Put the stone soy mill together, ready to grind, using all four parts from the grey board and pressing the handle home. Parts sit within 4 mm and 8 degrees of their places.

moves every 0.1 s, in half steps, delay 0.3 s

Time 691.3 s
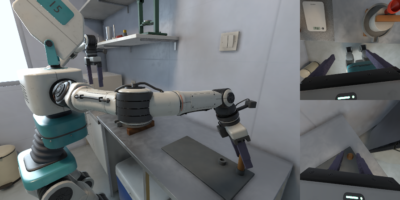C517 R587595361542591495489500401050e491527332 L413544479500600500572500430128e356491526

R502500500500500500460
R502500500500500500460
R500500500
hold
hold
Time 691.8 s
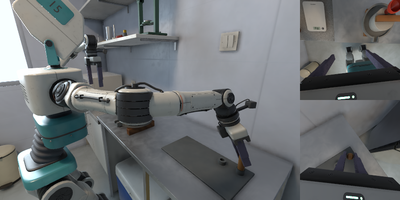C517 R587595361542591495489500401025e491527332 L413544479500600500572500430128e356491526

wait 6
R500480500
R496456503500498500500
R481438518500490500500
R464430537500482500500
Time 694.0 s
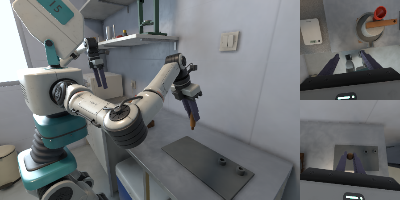C517 R545565400537590522553499415024e487536326 L427549478518598506557494418071e362493526

R416474576502464502500 L564522493510524474469
R416472576502464502500 L564520493510524474500e513514504
R416472576500464502500e511440527 L564518493510522476500
R416474576500464502500 L564520493510522476500
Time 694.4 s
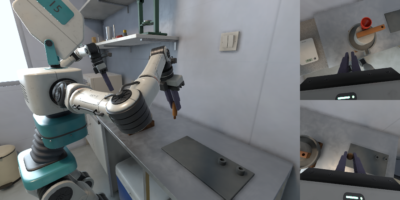C517 R529560415530591530572499430024e488529328 L440553477535593509542493409000e365495526

R416476576502462502500 L562522493510524476500
R416478576502464502500 L561520491510524474500
R417486572500466502500 L561520491510524474500
R426494566501468504500 L557522492510522476500
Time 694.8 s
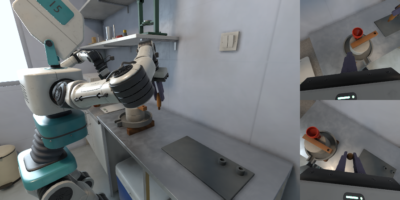C517 R510553431521591536588499452024e490516333 L455558476553585508524494403000e369499527

R448508548503478504500 L544522494507516483500
R470516528502488502500 L530518495504512489500
R486512511 L514510498
R494504503500498502500
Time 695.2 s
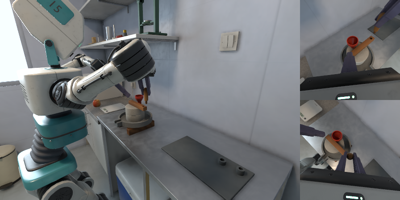C517 R494551445511591540597499475024e491502343 L468563474568573503506499400000e373507529

L500500502
hold
L500500500
hold
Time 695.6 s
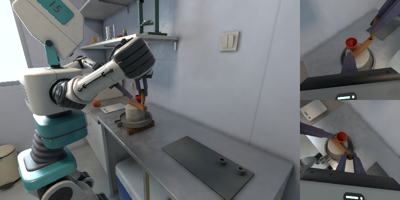C517 R491553447508591541598501479024e491500345 L470564473570571501502500400000e374510529

R500502500 L500502500
R500508500 L500504500e502496498
R500512500e506510501 L502506498e502496498
R500512500 L502506498
R500510500 L500506500
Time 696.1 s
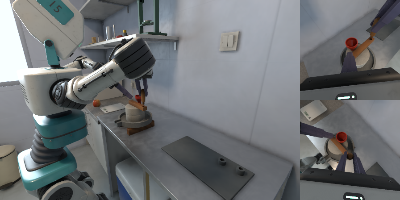C517 R491554448508591541598501479024e491500345 L470565473570571502502500400000e374510529

R500510500 L498506500
R500510500 L500506500
R500510500 L500506500
R500510500 L500506500
